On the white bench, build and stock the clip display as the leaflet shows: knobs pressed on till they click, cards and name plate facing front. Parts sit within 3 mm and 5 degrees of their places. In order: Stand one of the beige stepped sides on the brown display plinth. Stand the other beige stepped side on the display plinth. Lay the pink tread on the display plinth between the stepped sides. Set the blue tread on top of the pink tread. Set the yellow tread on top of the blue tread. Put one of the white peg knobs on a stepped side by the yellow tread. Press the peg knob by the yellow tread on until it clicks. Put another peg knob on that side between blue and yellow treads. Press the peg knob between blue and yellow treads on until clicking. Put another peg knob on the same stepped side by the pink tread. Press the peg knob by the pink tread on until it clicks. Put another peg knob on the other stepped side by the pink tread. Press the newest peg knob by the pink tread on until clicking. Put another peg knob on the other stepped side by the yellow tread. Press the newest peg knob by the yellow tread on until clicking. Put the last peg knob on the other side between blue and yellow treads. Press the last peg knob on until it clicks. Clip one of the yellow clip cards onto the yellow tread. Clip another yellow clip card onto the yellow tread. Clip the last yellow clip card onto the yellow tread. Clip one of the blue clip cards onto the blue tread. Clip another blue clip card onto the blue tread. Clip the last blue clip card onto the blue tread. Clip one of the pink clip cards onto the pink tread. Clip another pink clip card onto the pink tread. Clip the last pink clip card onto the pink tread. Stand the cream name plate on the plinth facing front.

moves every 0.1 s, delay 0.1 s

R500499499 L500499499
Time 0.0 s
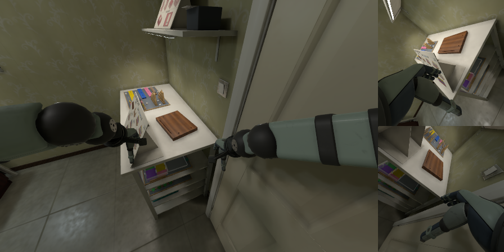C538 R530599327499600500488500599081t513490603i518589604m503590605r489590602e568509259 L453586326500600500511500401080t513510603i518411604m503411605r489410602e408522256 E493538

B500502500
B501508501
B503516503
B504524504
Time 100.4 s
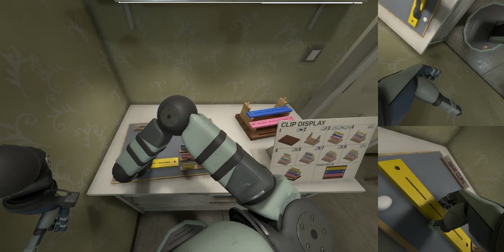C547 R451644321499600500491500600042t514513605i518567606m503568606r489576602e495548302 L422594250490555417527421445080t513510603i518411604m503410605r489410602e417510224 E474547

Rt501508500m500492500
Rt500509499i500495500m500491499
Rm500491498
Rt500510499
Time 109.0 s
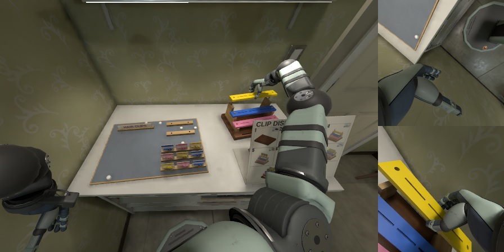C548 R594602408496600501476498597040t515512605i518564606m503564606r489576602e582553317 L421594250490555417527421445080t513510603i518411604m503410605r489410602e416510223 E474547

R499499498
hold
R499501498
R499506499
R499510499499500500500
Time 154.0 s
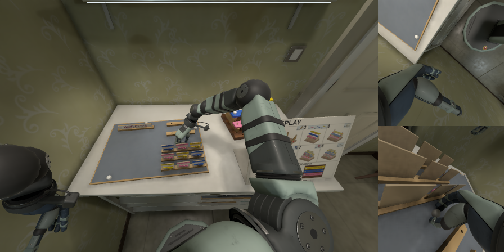C547 R492643352499600500419499441021t513523605i520557606m505557605r492534555e547551326 L422594250490555417527421445080t513510603i518411604m503410605r489410602e416510223 E474547

Rt500505500i500494500m500495500
Rt500505500i500494500m500495500
Rt500506500i500493500m500495500
Rt500501500m500501500
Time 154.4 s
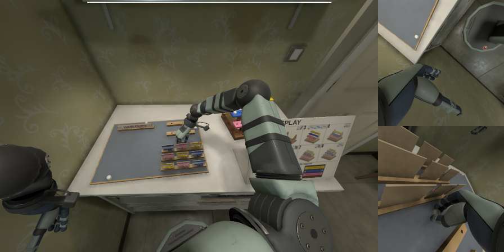C547 R492643352499600500419499441013t513526606i520551606m505553606r492534555e547551326 L422594250490555417527421445080t513510603i518411604m503410605r489410602e416510223 E474547

Rt500507498i499497499m500498499
Rt501511496i499496498m500496498r500500498
Rt501509497i499498498
Rr500500497
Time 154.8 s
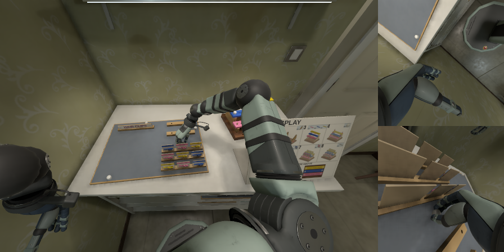C547 R492643352499600500419499441011t513528605i520550606m505554606r492534554e547551326 L422594250490555417527421445080t513510603i518411604m503410605r489410602e416510223 E474547

Rt501506498
Rr500500498
hold
Rt500507498r500501498
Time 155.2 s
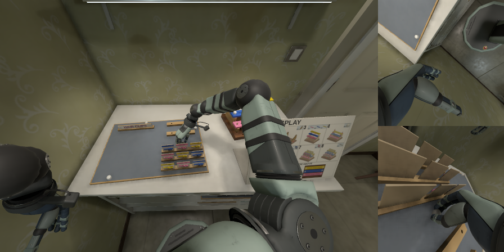C547 R492643352499600500419499441012t513528605i520550605m505554605r492534551e547551326 L422594250490555417527421445080t513510603i518411604m503410605r489410602e416510223 E474547

R500498499
R500490499
R503481500
R514478503500502500500
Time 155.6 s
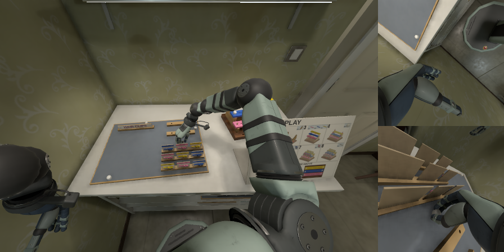C548 R493639352499600500419499441012t513528605i520550605m505554605r492535550e548549325 L422594250490555417527421445080t513510603i518411604m503410605r489410602e417510223 E474547

R527480506500504500500
R539484510500506500500e528492494
R545487513500506500500e531496494
R548488514500507500500
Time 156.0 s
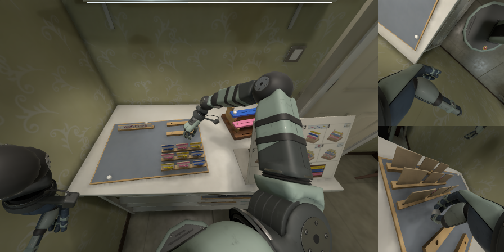C547 R508632357499600500415499448012t513528605i520550605m505554605r492535550e559544322 L422594250490555417527421445080t513510603i518411604m503410605r489410602e416510223 E474547

R548488513500507500500
R547488512500507500500
R547488513500507499500
R547488513500507499500
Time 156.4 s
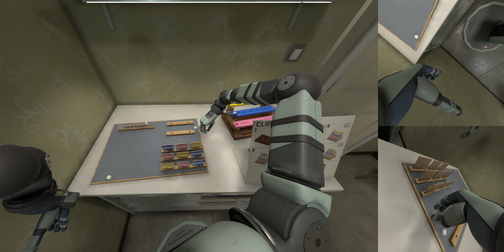C547 R529627363499600500409499458012t513528605i520550605m505554605r492535550e571542318 L421594250490555417527421445080t513510603i518411604m503410605r489410602e416510223 E474547

R546488513500507500500
R547488513500507500500
R547488512500507499500
R547488512500508499500
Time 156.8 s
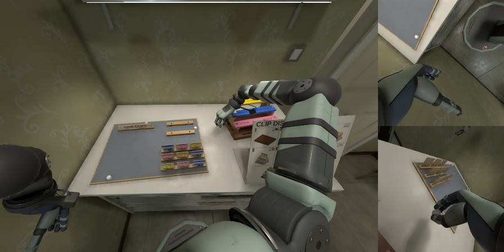C547 R550622369499600500405499468012t513528605i520550605m505554605r492535550e579544315 L421594250490555417527421445080t513510603i518411604m503410605r489410602e416510223 E474547

R545488512500507500500
R542490511500506500500
R536495509500506499500
R521504505
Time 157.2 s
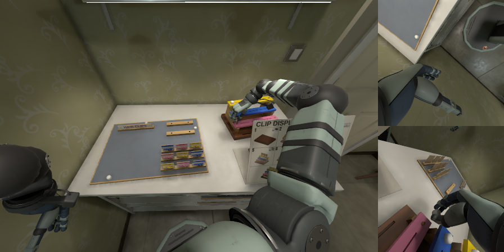C547 R569619375499600500402499478012t513528605i520550605m505554605r492535550e585549314 L421594250490555417527421445080t513510603i518411604m503410605r489410602e416510223 E474547

R506512501500501500500
R499509499m500495498r500501499
hold
hold
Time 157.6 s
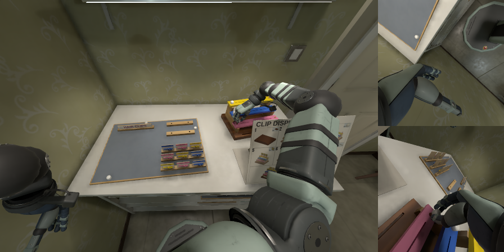C548 R571623375499600500402499479012t513528605i520550605m505553605r492535549e585552315 L421594250490555417527421445080t513510603i518411604m503410605r489410602e416510223 E474547

hold
hold
hold
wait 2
R498499498
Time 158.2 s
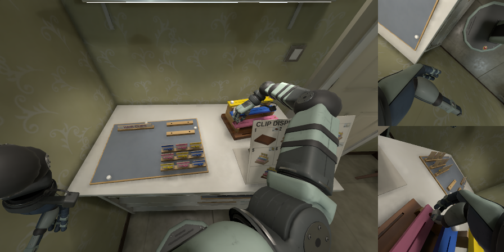C547 R571622375499600500402499479012t513528605i520550605m505553605r492536549e585552315 L421594250490555417527421445080t513510603i518411604m503410605r489410602e416510223 E474547

hold
hold
hold
R499503497501500499500
R499507496502500499500
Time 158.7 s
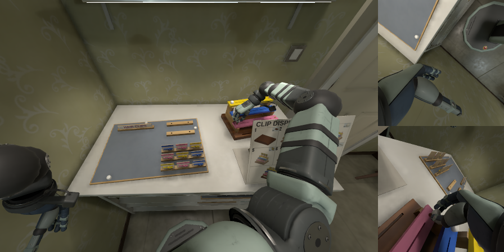C547 R570623375499600500402499479012t513528605i520550605m505553605r492536549e585552315 L421594250490555417527421445080t513510603i518411604m503410605r489410602e416510223 E474547

R499505497
hold
hold
hold
hold
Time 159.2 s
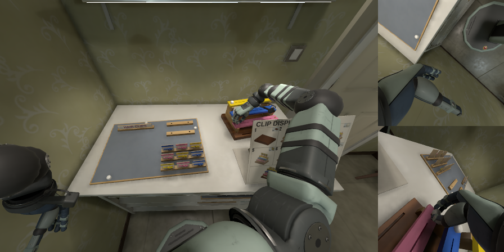C547 R570625375500600502402500479012t513528605i520550605m505553605r492536549e585552314 L421594250490555417527421445080t513510603i518411604m503410605r489410602e416510223 E474547

R500499498501500499500
R500500499
R499500499
R500501498
R500501498
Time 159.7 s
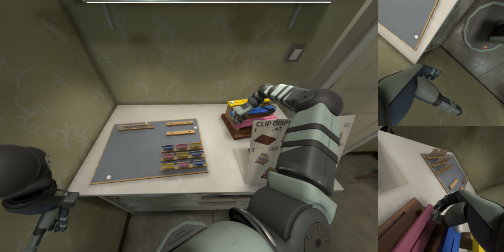C547 R570625375500600502402501479012t513528605i520550605m505553605r492536549e585552315 L421594250490555417527421445080t513510603i518411604m503410605r489410602e416510223 E474547

R500502499
R499502499
R499501498
R499501498
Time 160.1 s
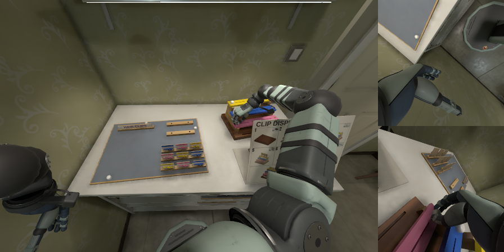C547 R570627375500600502402501479012t513528605i520550605m505553605r492536549e585552315 L421594250490555417527421445080t513510603i518411604m503410605r489410602e416510223 E474547

hold
hold
hold
hold
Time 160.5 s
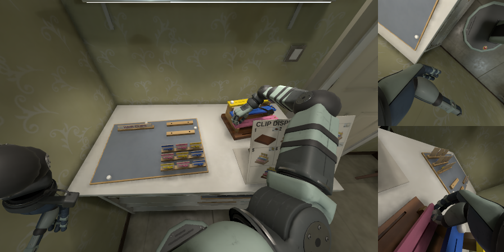C547 R570627375500600502402501479012t513528605i520550605m505553605r492536549e585553315 L421594250490555417527421445080t513510603i518411604m503410605r489410602e416510223 E474547

hold
hold
Rt500504499i500499500m500497499
Rt500499500i500499500m500499500
Ri500501500m500501500
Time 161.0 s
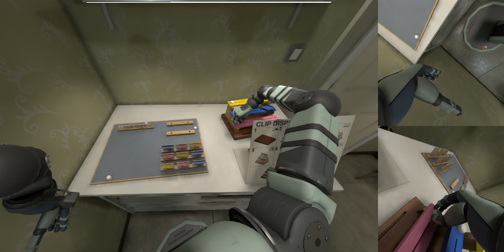C547 R570627375500600502402501479012t513527605i520550605m505553605r492536549e585553315 L421594250490555417527421445080t513510603i518411604m503410605r489410602e416510223 E474547

hold
Rt500499500i500502500m500502500
Ri500502500m500502500
Rt500495500i500506500m500505500
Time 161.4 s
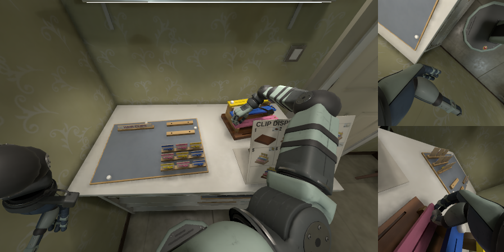C547 R570627375500600502402501479015t513525605i520552605m505555605r492536549e585553315 L421594250490555417527421445080t513510603i518411604m503410605r489410602e416510223 E474547

Rt500495500i500506500r500499503
Rm500502500r500499504
Rr500499505
Rm500499500r500499504
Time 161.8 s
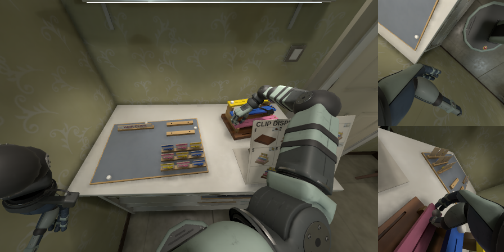C547 R570627375500600502402501479025t513521605i520558605m505559605r492535552e585553315 L421594250490555417527421445080t513510603i518411604m503410605r489410602e416510223 E474547

hold
hold
hold
R499495498
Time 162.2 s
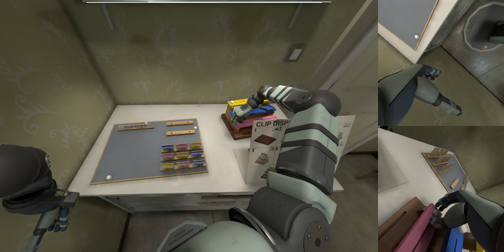C547 R570627375500600502402501479025t513520605i520558605m505558605r492534555e585553315 L421594250490555417527421445080t513510603i518411604m503410605r489410602e416510223 E474547

R496487498
R492485498499500501500
R487491497
R488496497499500501500
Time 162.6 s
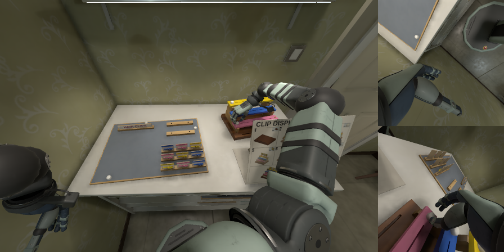C547 R567623375499600501402500479025t513520605i520558605m505558605r492534555e584550314 L421594250490555417527421445080t513510603i518411604m503410605r489410602e416510223 E474547

hold
R498499499
hold
R500499498
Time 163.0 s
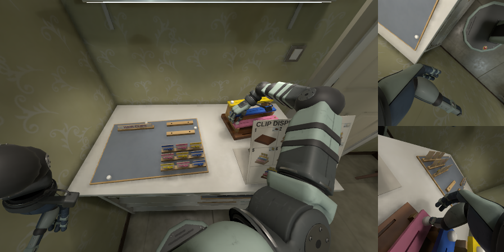C547 R565622375499600501402499479025t513520605i520558605m505558605r492534555e584550314 L421594250490555417527421445080t513510603i518411604m503410605r489410602e416510223 E474547

hold
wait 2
R499502498
R500504498499500500500
R500506498
